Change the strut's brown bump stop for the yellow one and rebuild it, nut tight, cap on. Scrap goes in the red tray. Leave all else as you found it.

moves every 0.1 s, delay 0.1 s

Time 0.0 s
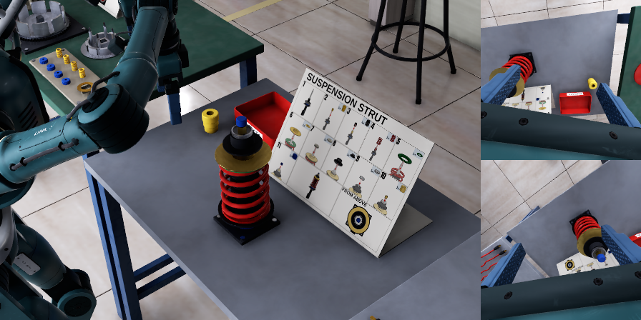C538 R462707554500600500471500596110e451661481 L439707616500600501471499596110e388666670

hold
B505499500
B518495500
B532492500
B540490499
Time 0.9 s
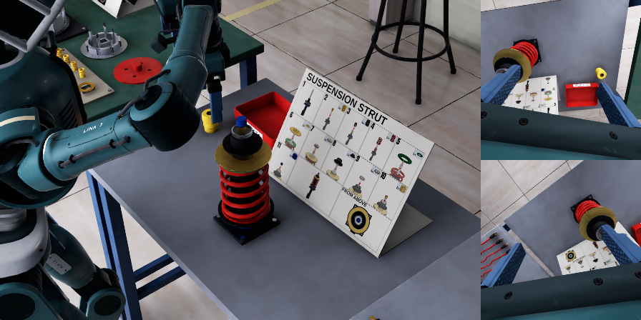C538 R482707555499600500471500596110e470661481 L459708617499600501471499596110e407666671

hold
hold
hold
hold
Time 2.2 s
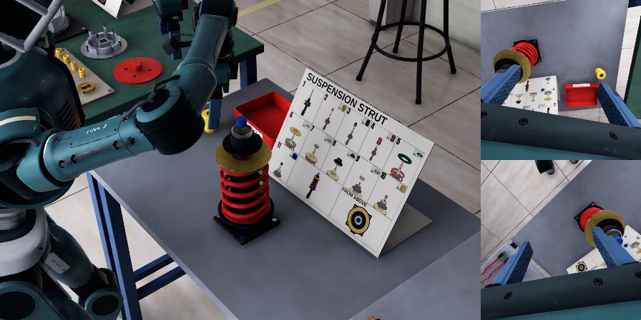C538 R482714555484599498487500599082e473665484 L457707617500600501471499596110e407666671

R507518501500514512500
R508518500500514513500
R510516499501514513500
R512514498502513512500e504513497
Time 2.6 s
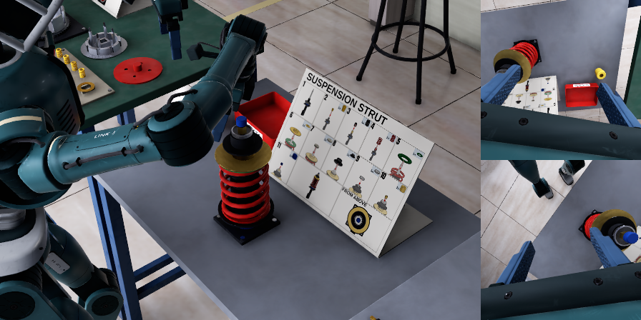C538 R485722556466594503508500600080e476672484 L457707617500600501471499596110e407666671

R515510496502513512500
R516506494503514512500
R516504492503514512500
R515504491504514512500
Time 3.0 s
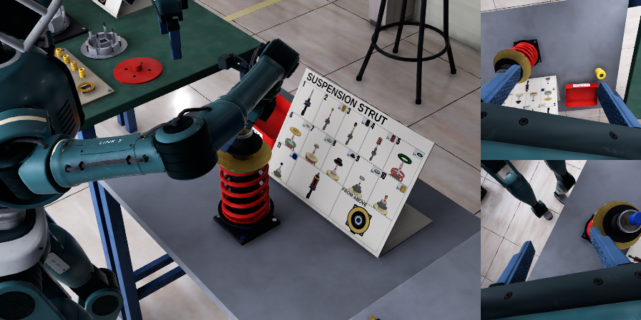C538 R491727554451586515528500596080e477679482 L457707617500600501471499596110e407666671

R512508492505514512500
R509513494505514512500
R506516497506513511500
R504518500507513510500
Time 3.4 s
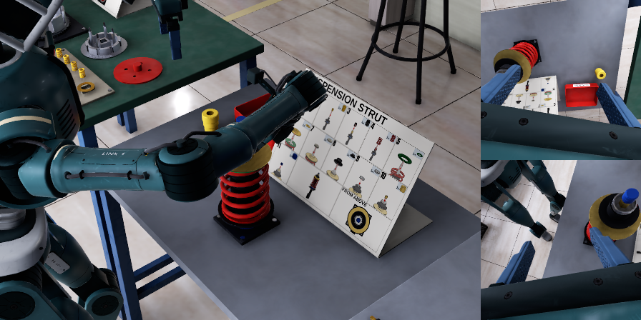C538 R496730550441574532548500588080e478686477 L457707617500600501471499596110e407666671

R503519501507514510500
R502519503507514510500
R501519504508513510500
R501519505509513510500e495517486
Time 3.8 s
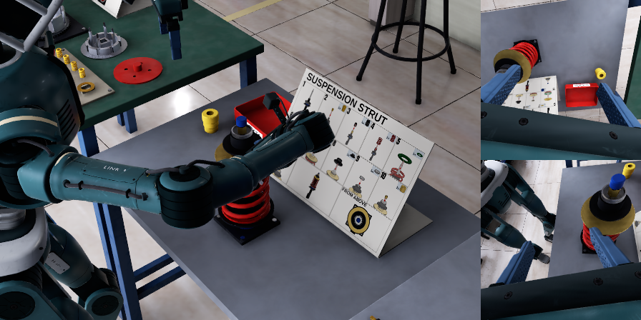C538 R497738551440561552565500576080e476695471 L457707617500600501471499596110e407666671

R501519506509514509500
R501518507509514508500
R501518508510514508500
R501518509511514508500
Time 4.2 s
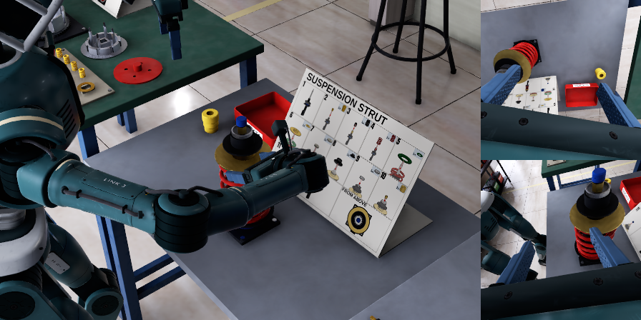C538 R498747553445545571579500561080e474703466 L457707617500600501471499596110e407666671

R502518510511514507500
R501517510511514506500
R501516512511514505500
R501515513512514505500
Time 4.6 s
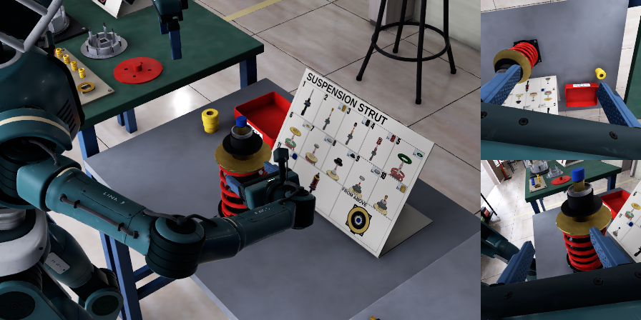C538 R498754557458526587590500544080e470712462 L457707617500600501471499596110e407666671

R501514514512513505500
R501513514512513504500
R500510514510512503500
R500507512508510502500
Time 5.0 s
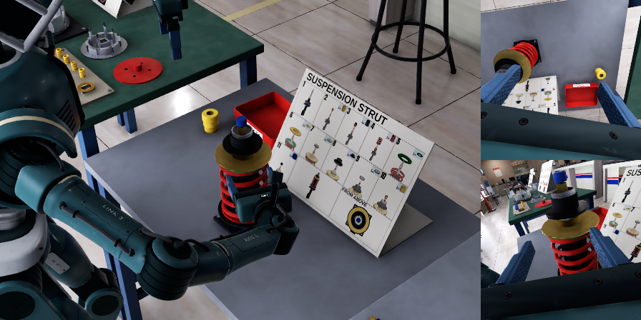C538 R499761563475508597597500525080e466723461 L457707617500600501471499596110e407666671

R500503507505505501500
hold
hold
hold
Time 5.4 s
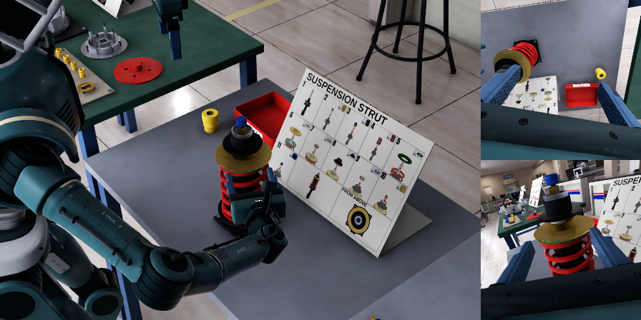C538 R499762566484500599599500516080e464729461 L457707617500600501471499596110e407666671

hold
L500501498499500500500
L501501494496500500500
L502502489494499501500
L502503484492499501500e502501499
L503503480489498501500e501500499
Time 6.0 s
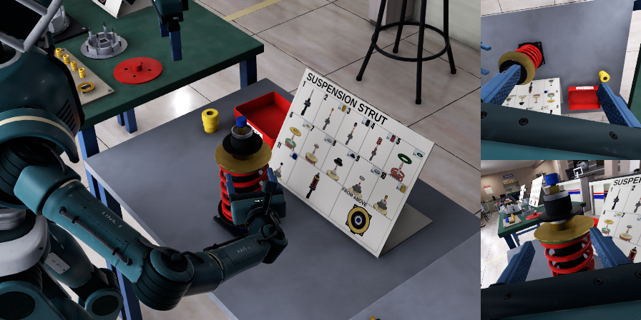C538 R499762566484500599599500516080e464729461 L458708614499600496470504595110e407667671

L503502476486498501500e502502500
L504501472484497502500e503504501
L505500468482496502500e505505500
L506497465480494503500e505506500
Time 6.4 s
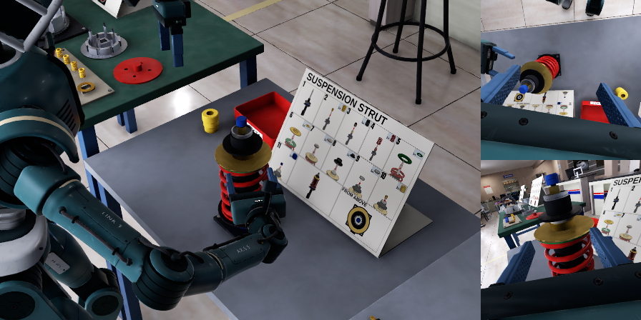C538 R499762566484500599599500516080e464728461 L459709604497597477467521592110e409668671

L508493462477492504500e505507500
L510490461475491504500e505507500
L514486461474489505500e506508500
L517481463473486506500e506508500
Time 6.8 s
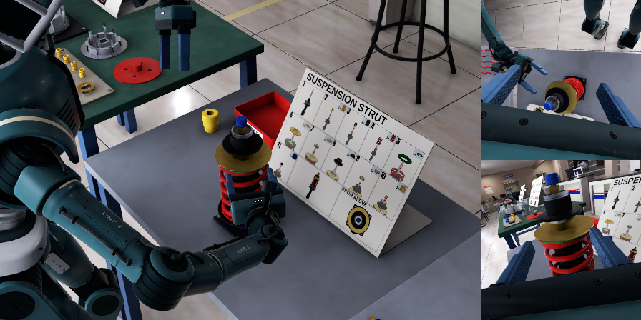C538 R499762566484500599599500516080e464729461 L462707588496584446456547577110e411670670

L522477466471484507500e506509500
L528474470470482508500e506510500
L534472476470479510500e507512500
L539471481470477512500e508511499
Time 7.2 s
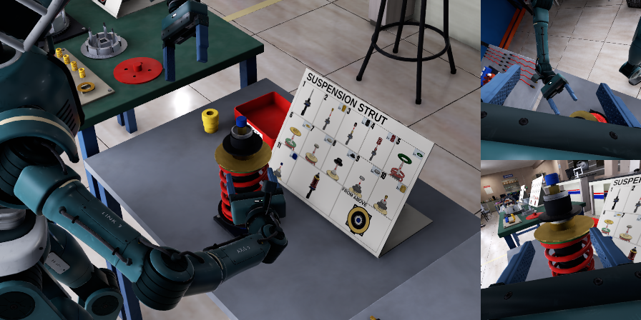C538 R499762566484500599599500516080e464729461 L471697572504555417435565540110e414674670

L541470484470477515500e510508496
L537473484472480517500e512505493
L533478483474482518500e513504491
L532484484477483520500e514502489
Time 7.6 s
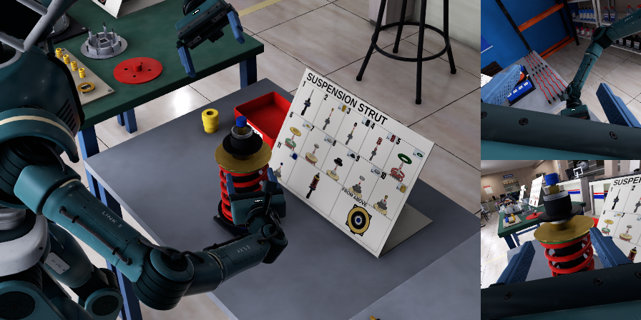C538 R499762566484500599599500516080e464728461 L487685564525519405416554489110e418677668

L533492488480482522500e515501487
L534501491482481524500e514500487
L533511494484481526500
L531522496487481529500
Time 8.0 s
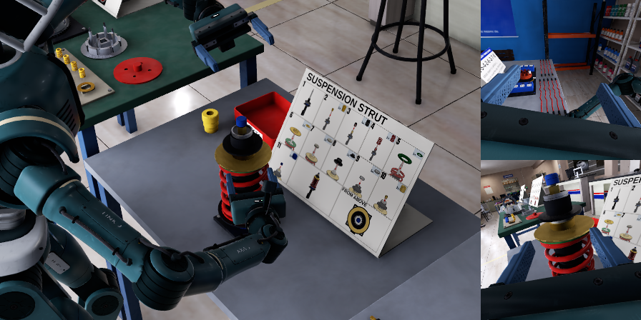C538 R499762566484500599599500516080e464729461 L501681558546503412412516455110e424677662

L527531497490481531500e514501485
L520540496494482531500e514501484
L512548496497483532500e513501484
L507553499499483534500e513503484
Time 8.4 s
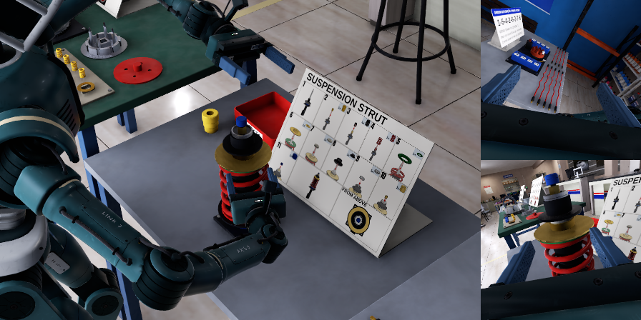C538 R499762566484500599599500516080e464728461 L513693556565517426431472433110e430678656

L507550509503482531500e512504485
L508541520508482526500e510506488
L507532526511484522500e508508491
L502527527512487520500e507510493
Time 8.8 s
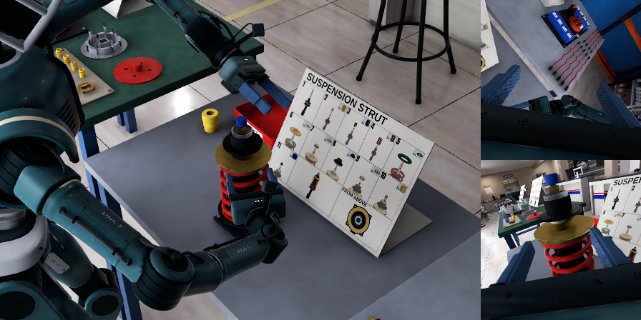C538 R499762566484500599599500516080e464728461 L517714559567551446469453417110e435680650

L497523527512489519500e507510493
L493519525512491518500e506511494
L490515524512493517500e506509493
L487513523511495517500e505508494
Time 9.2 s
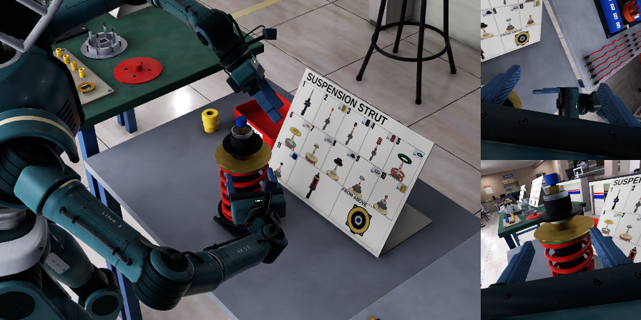C538 R499762566484500599599500516080e464728461 L516724570556576468496464407110e438685647

L485511521510496516500e505508494
L483510519509497516500e505509494
L482508516508498516500e504507494
L481506514507499515500e504506494
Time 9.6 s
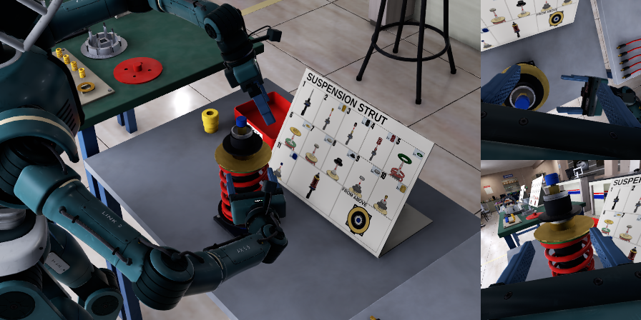C538 R499762566484500599599500516080e464728461 L510729579538591484509479403110e440688644

L482504513507500514500e502506496
L483502512506500513500e503506495
L484501510505500512500e502505496
L485501509504501510500e502504497
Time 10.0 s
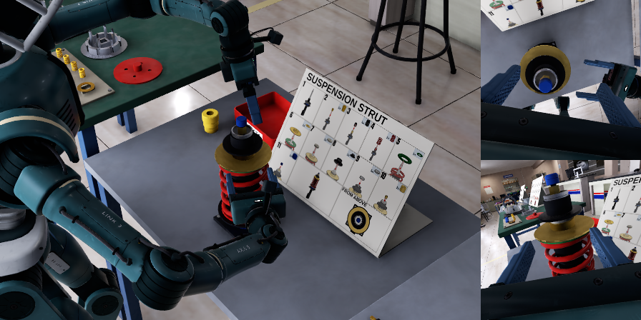C538 R499762566484500599599500516080e464728461 L503731585518598494512492401110e441691642

L488500507503501509500e500504499
L490500506502501508500e500503499
L492500504501500506500e502503497
L494500503501500504500
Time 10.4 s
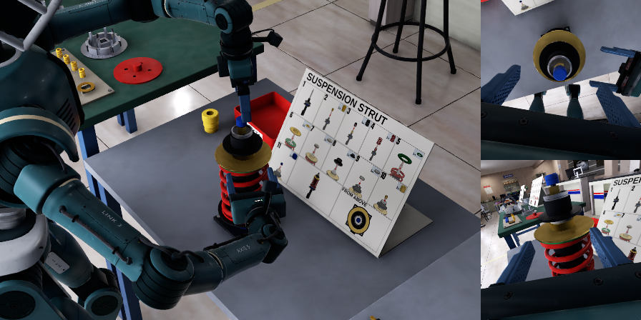C538 R499762566484500599599500516080e464728461 L497731589504600499512498401110e442692641

L496499502501501502500
hold
hold
hold
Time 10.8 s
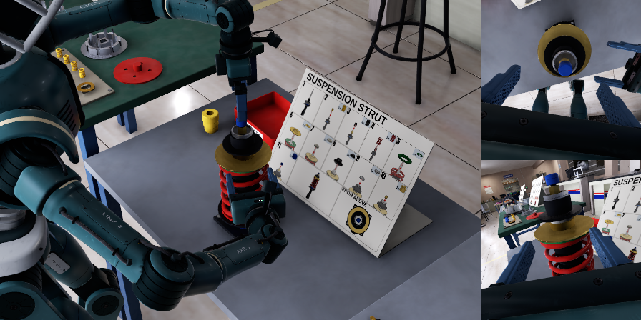C538 R499762566484500599599500516080e464729461 L495731590500600500511500401110e442693641

L502506498500500500460
L502512496500500500460
L502517495500500501460
L502517496500500500460
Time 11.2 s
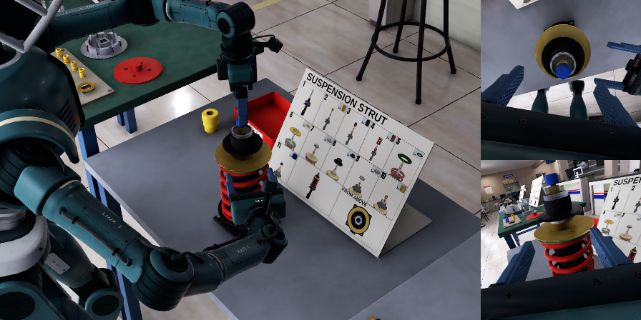C538 R499762566484500599599500516080e464729461 L496735589500600500511500401097e442694640

L501521498500500500460
L500522499500500500460
L500514500500500500464
L500505500
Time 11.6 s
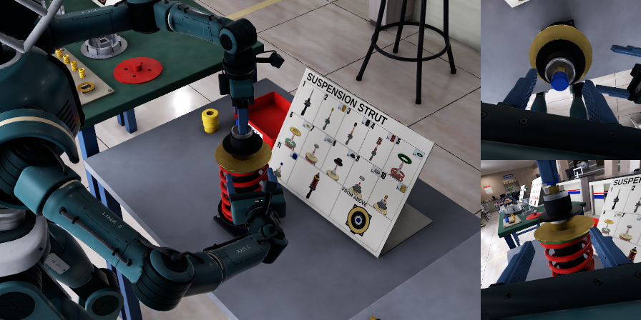C538 R499762566484500599599500516080e464729461 L496743588500600500511500401061e443699640

hold
hold
L500500500500500500475
hold
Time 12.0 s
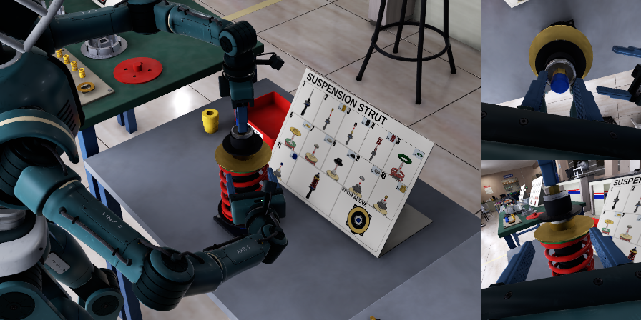C538 R499762566484500599599500516080e464729461 L496744588500600500511500401034e443700640

hold
hold
L500499499
L500494499
L500488500
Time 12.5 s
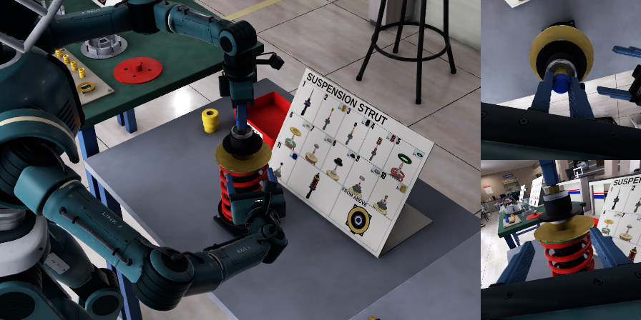C538 R499762566484500599599500516080e465729461 L496744588500600500511500401023e443700640

L499480500
L496479503
L489489510
L480500519
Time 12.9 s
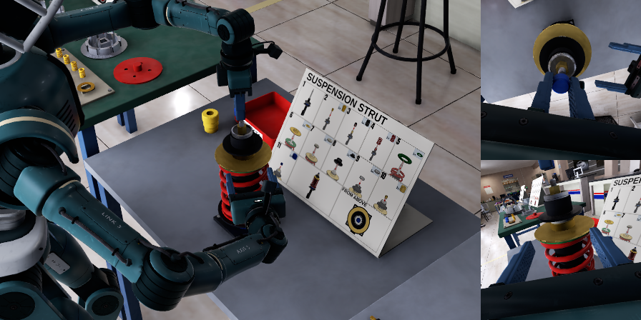C538 R499762566484500599599500516080e464729461 L495736589500600500511500401023e442697640

L473515525
L471527526e477515536
Re501497500 L473537523
L475541520
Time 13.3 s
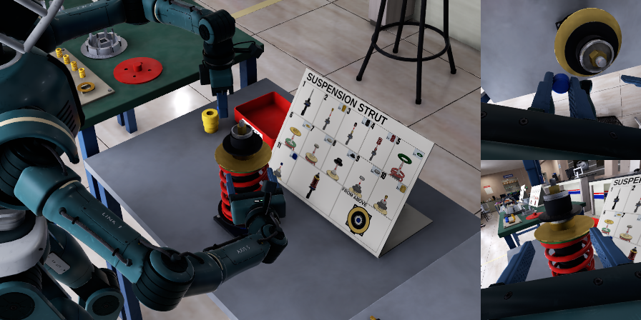C538 R499763566484500599599500516080e464729461 L484744599500600500511500401023e435700653

L478544518
L481546517
L483547515
L484548513
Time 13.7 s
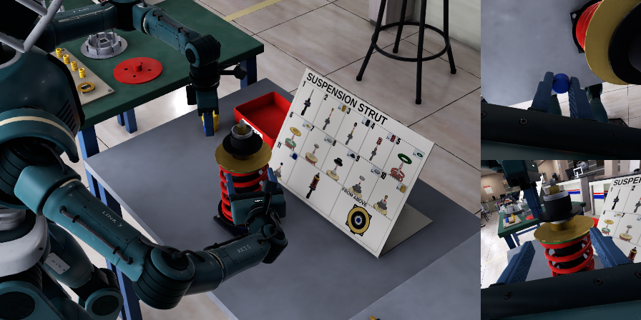C538 R499762566484500599599500516080e465728461 L475764607500600500511500401023e426710663

L485549512
L487548511
L488549510
L489550509
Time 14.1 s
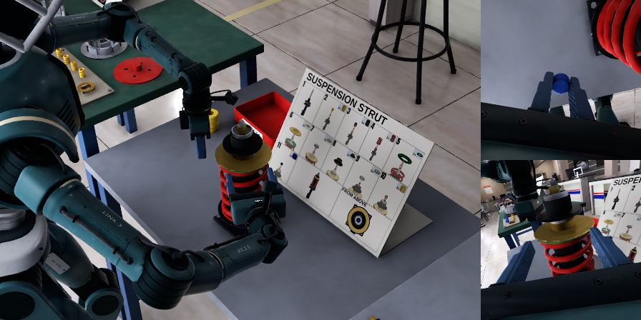C538 R499762566484500599599500516080e465728461 L469785613500600500511500401023e419719667

L491551508
L493551506
L495546503e498516493
L497541502
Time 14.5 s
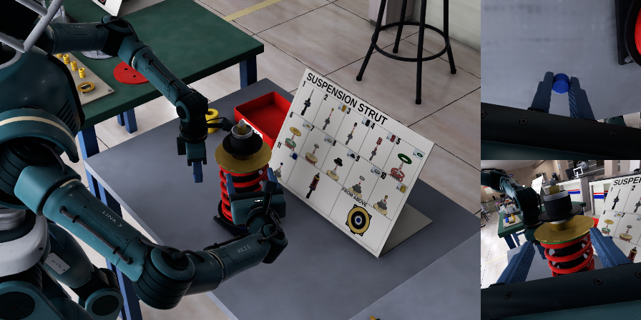C538 R499762566484500599599500516080e465728461 L466807616500600500511500401023e415729667

L499530501
L499520500
L500509500
hold
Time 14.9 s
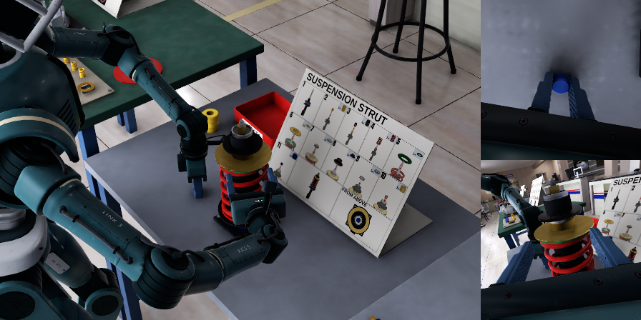C538 R499762566484500599599500516080e465728461 L465819616500600500511500401023e415734664

L501501500
hold
L501500500500500500513
hold
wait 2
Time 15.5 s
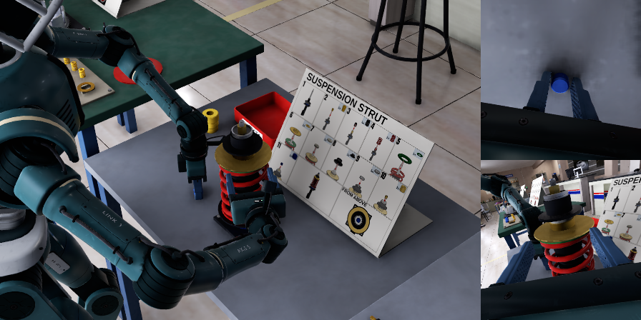C538 R499762566484500599599500516080e465728461 L466819616500600500511500401035e415734664

L500498499
L500488500
L501474501500501500500
L501460500500504500500
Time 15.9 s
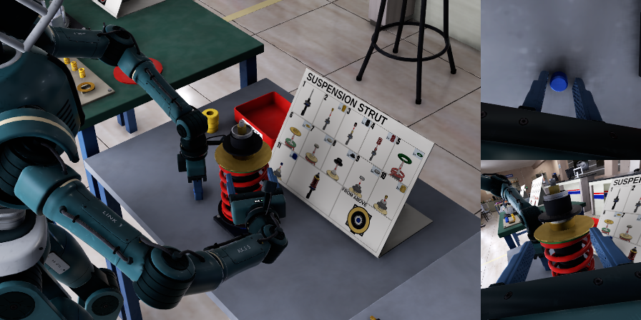C538 R499762566484500599599500516080e465728461 L466817616500600500511500401036e415733664

L502451499500506500500
L503447498500507500500
L505447496500507501500
L507447494500507501500
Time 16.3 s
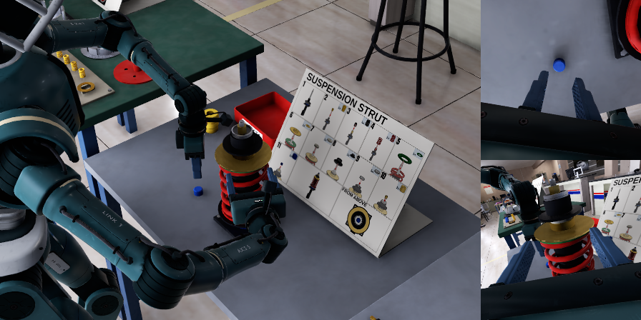C538 R499762566484500599599500516080e465728461 L466797616501600500503500400036e415725669

L509448493500508500500
L511449491500508500500
L513449488500507501500e517475493
L517452486500507501500e520475489
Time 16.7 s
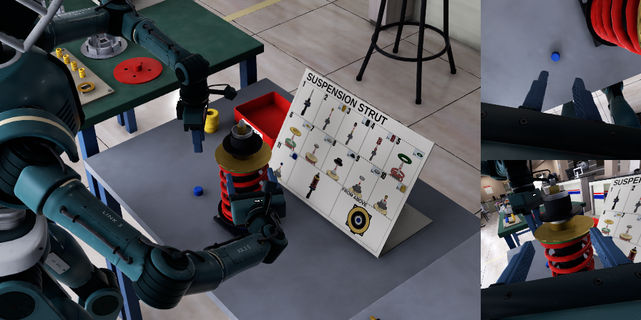C538 R499762566484500599599500516080e465728461 L470774613501600500492500400036e419715669

L520454484500507500500
L523456481500507500500
L525459478500507500500
L529463474500508500500
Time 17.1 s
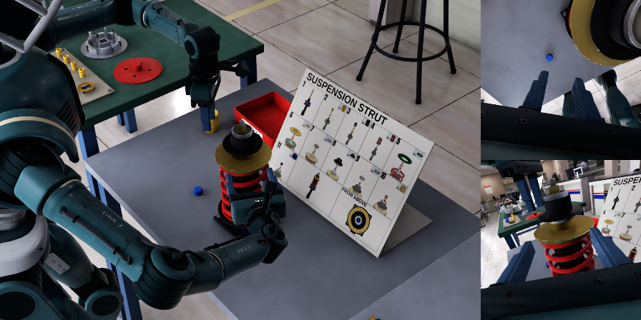C538 R499762566484500599599500516080e465728461 L478754605500600500481500402036e428705662

L531469473500508500500
L532477472500507500500
L529487475500505500500
L520499482500504500500
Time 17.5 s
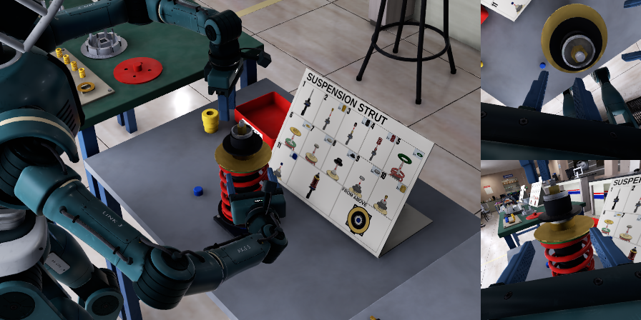C538 R499762566484500599599500516080e465728461 L490740593500600500470500405036e439698647

L512510490
L505520497
L501523499e499507502
L500515500500500499500e499505502
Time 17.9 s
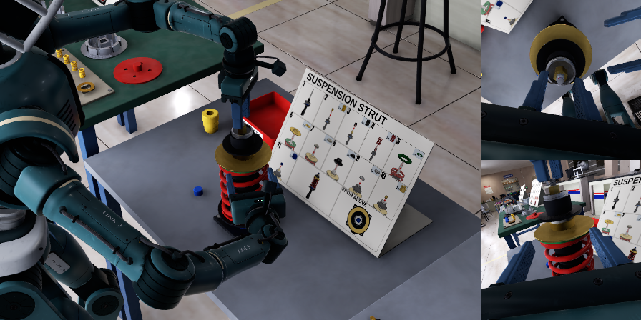C538 R499762566484500599599500516080e465728461 L496743588499600500467500406036e443699640

L500505500e499501502
Le499500502
hold
hold
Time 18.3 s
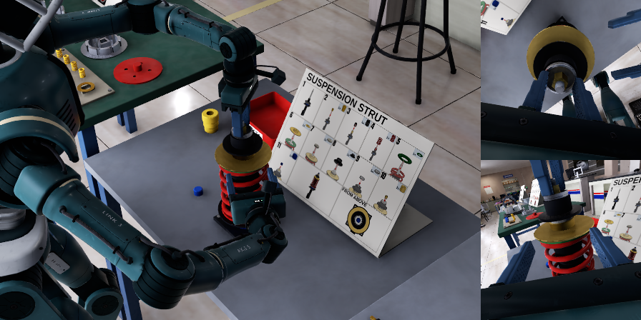C538 R499763566484500599599500516080e465728461 L496747588500600500467500406036e442700641

L500500501500500500473
hold
L500500500
hold
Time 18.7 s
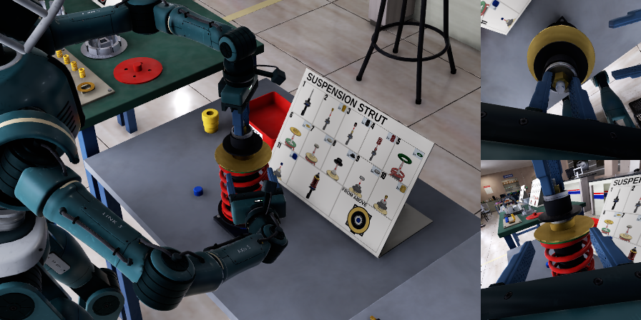C538 R499762566484500599599500516080e465728461 L496747588500600500467500406022e442700641

hold
hold
L500500499500496500500
L500500499500477500500
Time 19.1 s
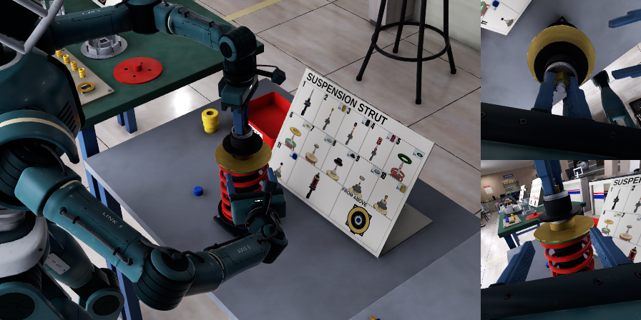C538 R499762566484500599599500516080e465728461 L496747588500600500467500406018e442700641

L500500499501457500500
L500500499501447500500
L500500499501445499500
L500500499501446499500e499499501
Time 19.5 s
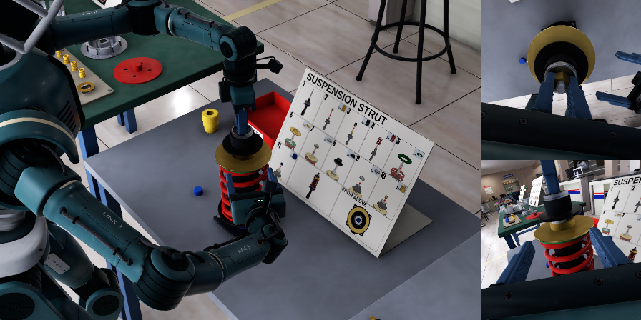C538 R499762566484500599599500516080e465728461 L496747588500600500528500404018e442701641

L500500500501446500500
L500500500500446500500
L500500500500446500500
L500500500501445500500e500501499
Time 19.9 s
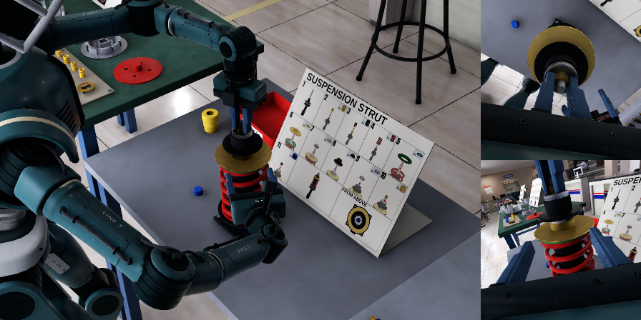C538 R499762566484500599599500516080e465728461 L496747588500600500589500454018e442701641

L500500500501446500500
L500500500501446500500
L500500500501446500500e500499500
L500500500501446499500
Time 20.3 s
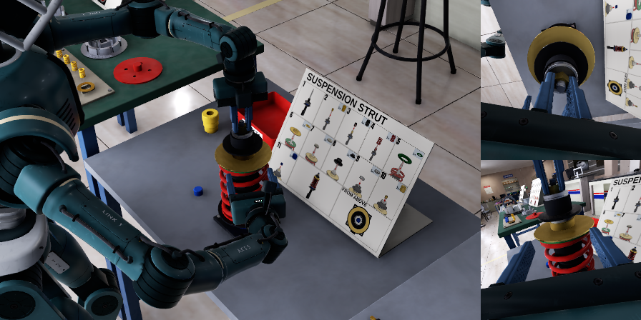C538 R499763566484500599599500516080e465728461 L496747588500600500595500532018e442702640

L499500500501446499500
L499500500501445499500
L499500500501445499500
L499500499501446500500e500499499
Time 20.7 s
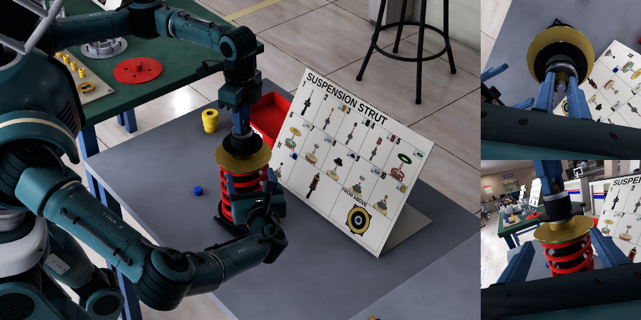C538 R499762566484500599599500516080e465728461 L496747588500600500542500591018e442703640

L499500499501447500500
L499500499501447499500
L499500499501446500500
L499500499501446500500
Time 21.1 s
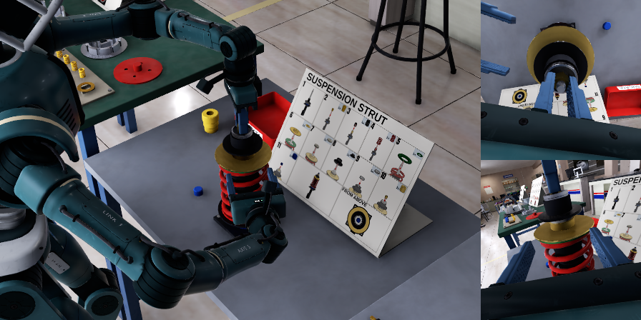C538 R499763566484500599599500516080e465728461 L496747588500600500465500594018e442703640

L499500499501445500500e500502499
L499500499501446500500
L499500499501446500500
R500500500 L500500499501446500500e501501498
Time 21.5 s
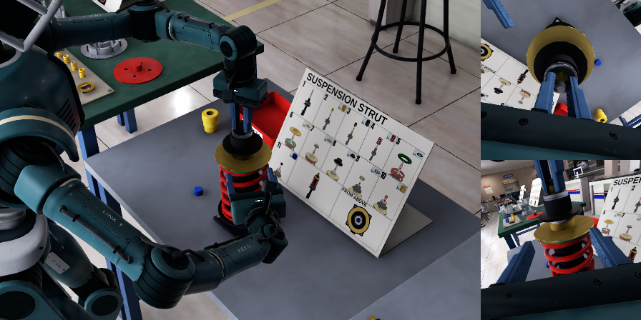C538 R499762566484500599599500516080e465728461 L496747588500600499408500539018e442705640

L500500499501450500500
L500500499501468500500
L500500499501488500500
hold
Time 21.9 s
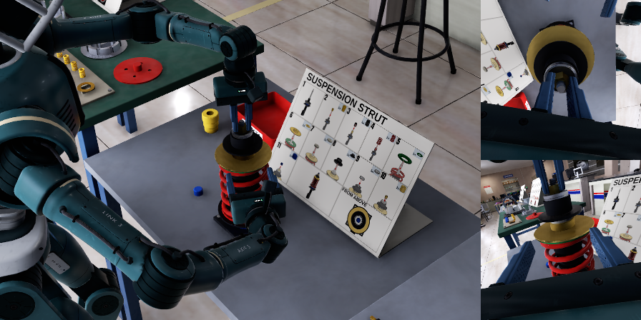C538 R499762566484500599599500516080e465728461 L496747588500600500402500482018e442706640

hold
L500500499500501500513
hold
hold
